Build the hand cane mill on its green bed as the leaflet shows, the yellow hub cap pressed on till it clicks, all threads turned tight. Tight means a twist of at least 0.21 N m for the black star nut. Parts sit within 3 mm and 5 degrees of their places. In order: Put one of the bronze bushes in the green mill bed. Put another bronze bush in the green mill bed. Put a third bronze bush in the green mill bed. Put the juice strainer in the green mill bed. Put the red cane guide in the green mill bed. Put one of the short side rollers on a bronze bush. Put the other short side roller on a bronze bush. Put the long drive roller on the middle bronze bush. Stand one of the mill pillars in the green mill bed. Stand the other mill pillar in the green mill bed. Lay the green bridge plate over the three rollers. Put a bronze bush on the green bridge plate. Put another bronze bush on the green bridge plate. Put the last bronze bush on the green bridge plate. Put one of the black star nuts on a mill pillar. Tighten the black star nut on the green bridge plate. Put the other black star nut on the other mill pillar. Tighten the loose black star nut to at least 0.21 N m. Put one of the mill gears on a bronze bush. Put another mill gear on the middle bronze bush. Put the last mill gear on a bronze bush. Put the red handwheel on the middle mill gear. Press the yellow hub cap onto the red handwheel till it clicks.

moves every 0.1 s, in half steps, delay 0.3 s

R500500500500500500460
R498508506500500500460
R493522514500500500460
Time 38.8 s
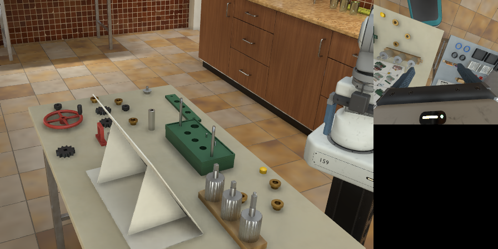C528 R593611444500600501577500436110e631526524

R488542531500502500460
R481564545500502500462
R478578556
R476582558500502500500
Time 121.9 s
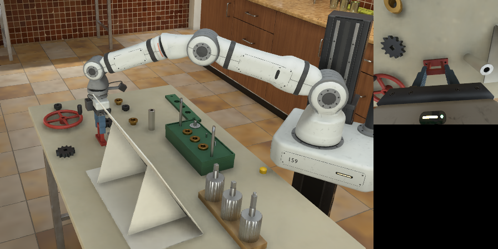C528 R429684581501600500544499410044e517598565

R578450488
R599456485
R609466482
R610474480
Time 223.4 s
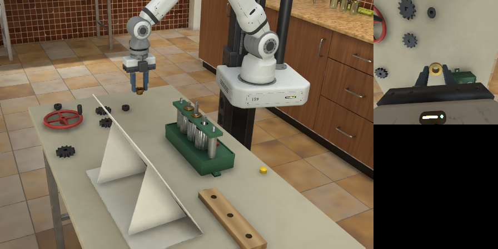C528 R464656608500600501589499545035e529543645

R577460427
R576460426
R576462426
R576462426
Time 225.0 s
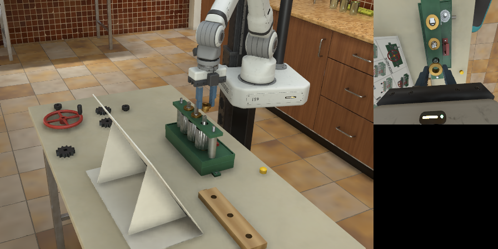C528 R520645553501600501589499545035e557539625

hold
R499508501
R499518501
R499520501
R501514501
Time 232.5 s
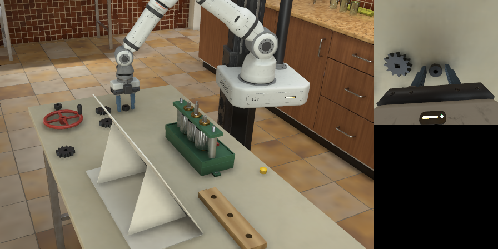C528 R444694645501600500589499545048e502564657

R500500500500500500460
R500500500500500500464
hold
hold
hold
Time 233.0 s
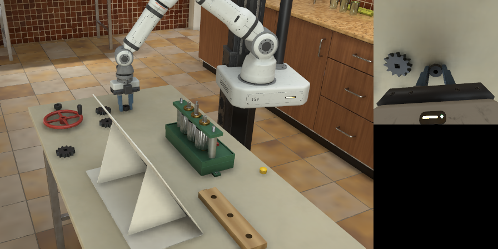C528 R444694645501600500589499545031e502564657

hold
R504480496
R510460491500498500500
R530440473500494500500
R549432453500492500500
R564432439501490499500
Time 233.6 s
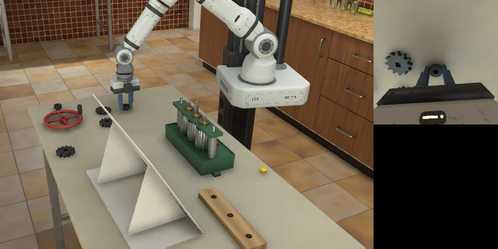C528 R444692645501600500589499545031e503563657

R571440432501488499500
R573444431499486499500
R575444431499486499500
R575442431499488499500
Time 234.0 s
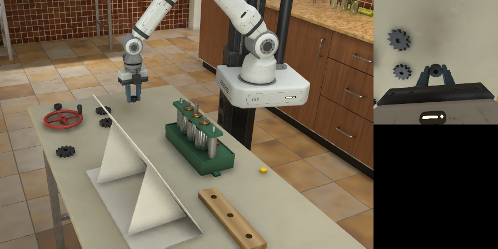C528 R455678635501600501586499551031e514552653

R573442431500488500500
R573444431499488499500
R574444430500486497500
R573444431500486497500
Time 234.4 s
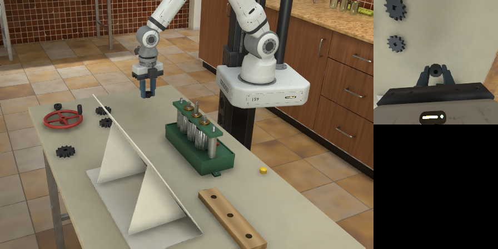C528 R471666620500600500581499559031e528542649

R573444431500488500500
R574454430500488500500
R571468432499488499500
R556490446499490499500
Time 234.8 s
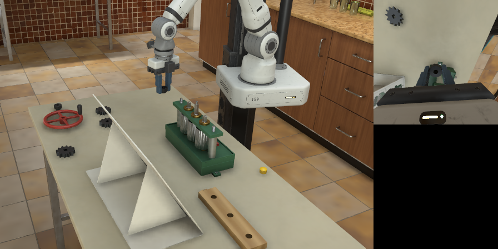C528 R486654605501600501575499567031e542536646

R539504462499494499500
R519508480499496499500
hold
hold
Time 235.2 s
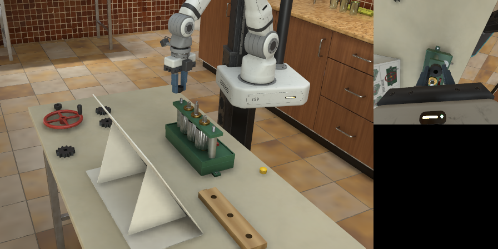C528 R499649593500600501569499572031e552533644

hold
R499508501
R499518501
R499520501
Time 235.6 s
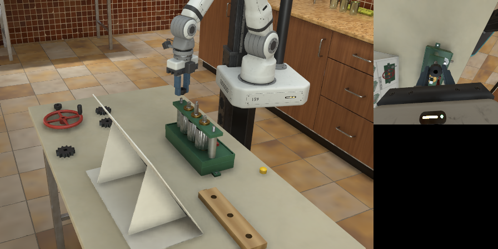C528 R501650591501600500568499573031e552533643

R500514500
R501510501
R501510501
R500506500
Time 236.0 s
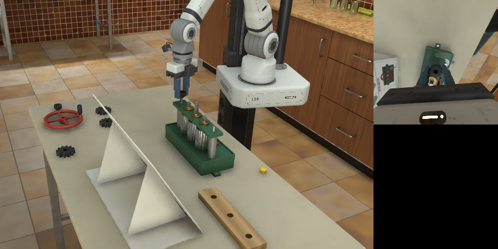C528 R501653591501600500568499573031e551534642

hold
hold
hold
R500504500
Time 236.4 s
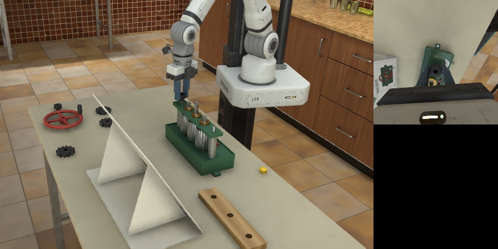C528 R501655592501600500568499573031e550534641

R500510500
R500512500
R500510500
R500506500
hold
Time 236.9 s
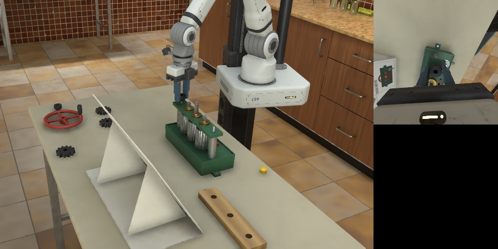C528 R501656592501600501568499573031e549535640

hold
R500502500500526500500
R500502500500556500500
R500502500500582500500
R500502500500598500500
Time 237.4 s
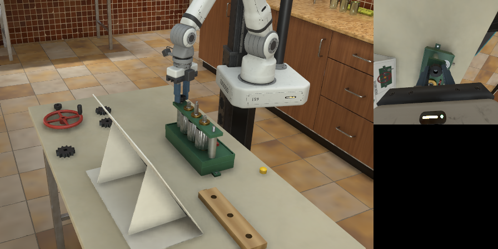C528 R501657592501600501568499573031e549535640

R500502500500606500500
R500502500500608500500
R500502500500608500500
R500502500500608500500
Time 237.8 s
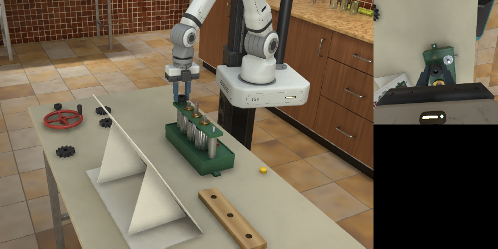C528 R501657592501600500596499528031e549535640

R500502500500608500500
R500502500501608499500
R500502500501608499500
R501502499500608500500
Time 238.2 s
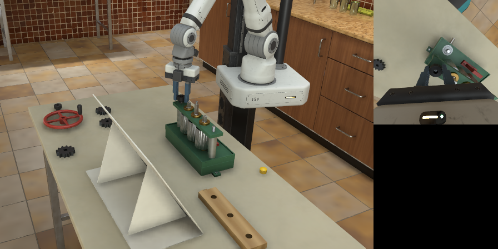C528 R501657592501600500582500443031e549535640

R501502499500608500500
R501502499500608500500
R501502499500608500500
R501502499500608500500
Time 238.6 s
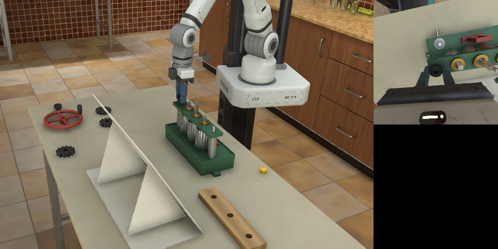C528 R501657592501600501528500404031e549535640

R501502499500608500500
R501500499500608500500
R501500499500608500500
R501500499500608500500
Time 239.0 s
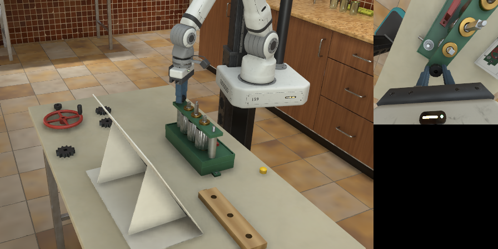C528 R501657592501600501452501412031e549535640

R501500499500608500500
R501500499500604500500
R501500499500590500500
R500500497500570500500
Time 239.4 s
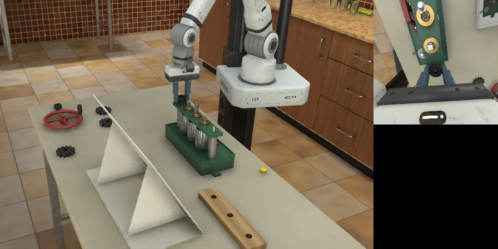C528 R501657592500600501404501472031e549535640

R500500497500540500500
R500500497500516500500
hold
hold
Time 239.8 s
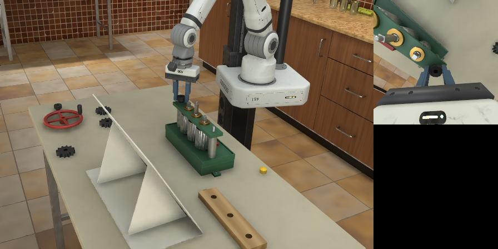C528 R501657592500600501407500536031e549535640

R500500497499500499510
R500500497499500499508
hold
R500500500
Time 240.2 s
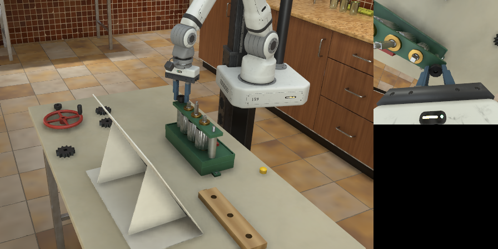C528 R501657592500600501410500543031e549535640

R499500501500494500500
R500500500500472500500
R500500500500446500500
R500500500500418500500
